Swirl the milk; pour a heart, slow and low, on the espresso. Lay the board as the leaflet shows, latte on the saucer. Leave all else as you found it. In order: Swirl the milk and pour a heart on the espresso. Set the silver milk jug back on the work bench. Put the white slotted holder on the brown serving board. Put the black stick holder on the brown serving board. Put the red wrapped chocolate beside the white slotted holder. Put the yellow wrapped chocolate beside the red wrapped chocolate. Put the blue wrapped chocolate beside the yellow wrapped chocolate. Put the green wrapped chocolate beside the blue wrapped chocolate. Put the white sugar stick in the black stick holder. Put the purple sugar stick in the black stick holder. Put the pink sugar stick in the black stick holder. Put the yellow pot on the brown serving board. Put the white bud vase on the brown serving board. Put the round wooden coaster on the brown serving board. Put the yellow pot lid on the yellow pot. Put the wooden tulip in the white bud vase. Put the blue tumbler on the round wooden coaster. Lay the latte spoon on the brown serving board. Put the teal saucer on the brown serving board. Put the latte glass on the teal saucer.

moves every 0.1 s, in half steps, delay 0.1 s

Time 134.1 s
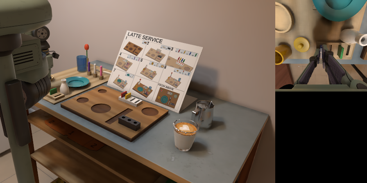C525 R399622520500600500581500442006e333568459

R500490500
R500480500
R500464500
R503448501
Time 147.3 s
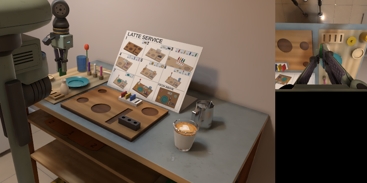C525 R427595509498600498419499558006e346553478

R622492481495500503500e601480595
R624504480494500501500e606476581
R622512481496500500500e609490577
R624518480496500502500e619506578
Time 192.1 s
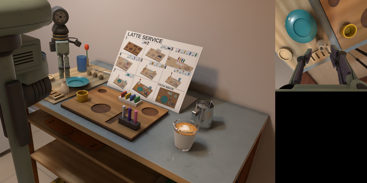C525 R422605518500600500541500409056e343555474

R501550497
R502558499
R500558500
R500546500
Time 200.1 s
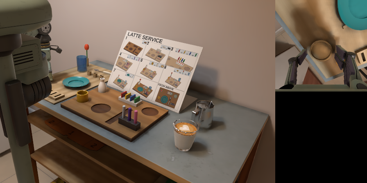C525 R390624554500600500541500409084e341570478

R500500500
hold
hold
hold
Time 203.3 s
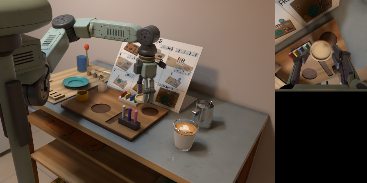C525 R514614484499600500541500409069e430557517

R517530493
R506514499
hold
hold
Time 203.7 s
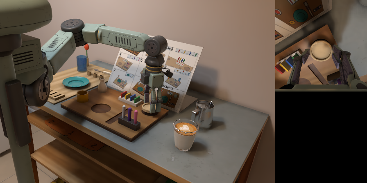C525 R520620481500600500541500409069e436560517

hold
hold
R498506501
R497510499
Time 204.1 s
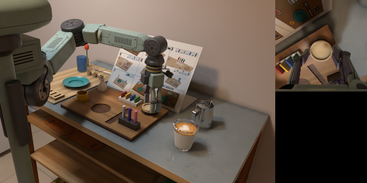C525 R520621481500600500541500409069e436560517

R499514498
R500514500
R500514500
R500510500
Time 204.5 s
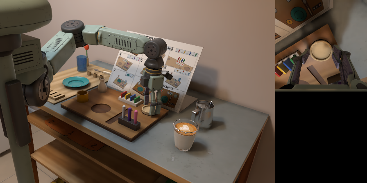C525 R519623481500600500541500409069e436561517

R500508500
hold
hold
hold
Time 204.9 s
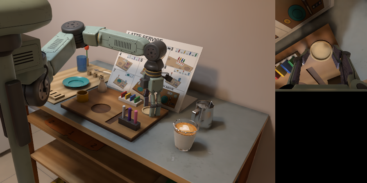C525 R519625481500600500541500409069e436561517

R500500500498500501511
hold
hold
hold
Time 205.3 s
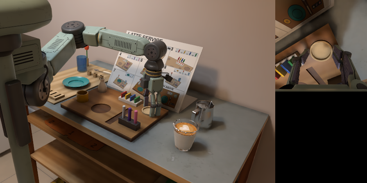C525 R519625481500600499541500409075e437562517

hold
hold
R500496500
R500488500
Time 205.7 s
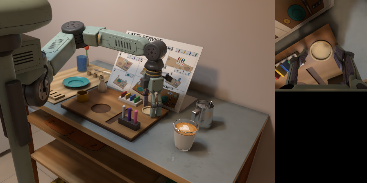C525 R519625481500600499541500409080e437562517

R500474500
R500458500
R482448508
R447452520
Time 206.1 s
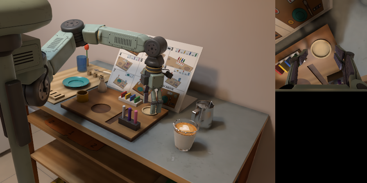C525 R519620481500600499540500409080e436559517

R412462535
R389474543
R376484548501500502460e364508502
R371492551501500502460e359518493
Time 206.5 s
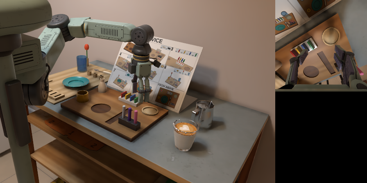C525 R504611488500600500541500409080e418556518

R372496550501500502460e361524483
R371498551499500503460
R371500551498500501464
R369502552
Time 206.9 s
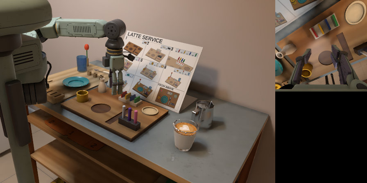C525 R477610498500600500541500409056e389560515

R374502549e373502426
R372504550e380498415
R374504549e393490406
R372506550e403500403
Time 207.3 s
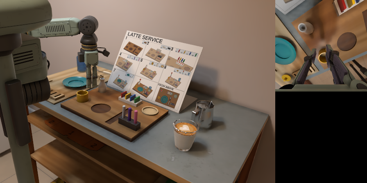C525 R451610508501600500541500409029e361564500

R372506550e417512409
R374508549e431504408
R375510551e444496412
R374510549
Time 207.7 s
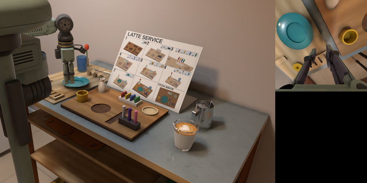C525 R424612519501600500540499409029e343565480

R374510549
R382514547e474498441
R403512540e486482453
R430510527e493486472
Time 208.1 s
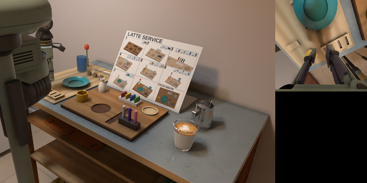C525 R398614528501600499540499409029e335567466

R461506517e495502487
hold
hold
hold
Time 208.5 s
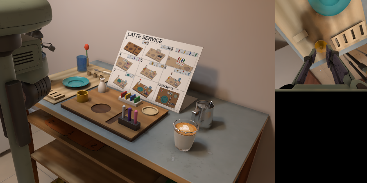C525 R388615532500600500541500409029e334566461

hold
R500508500
R500516500
R500530500
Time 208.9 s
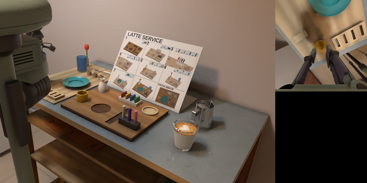C525 R388616532500600500541500409029e334566461

R500538500
R500538500
R500526500
hold
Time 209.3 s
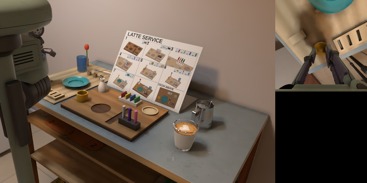C525 R388623532500600500541500409029e333569462

R500504500
hold
hold
R500502500500500500490
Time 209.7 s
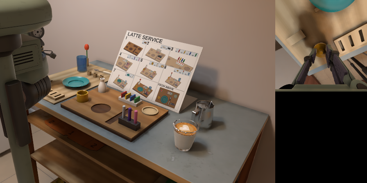C525 R388624532500600500541500409029e333570462

R500502500500500500490
R500502500500500500490
R500502500500500500483
hold
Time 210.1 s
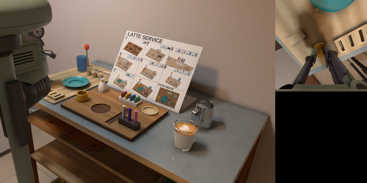C525 R388624532500600500541500409020e333570461

hold
hold
hold
R500496500
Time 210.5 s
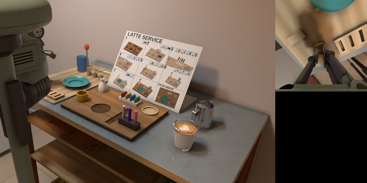C525 R388624532500600500541500409012e333570461

R500492500
R505476497
R515456494
R537444484
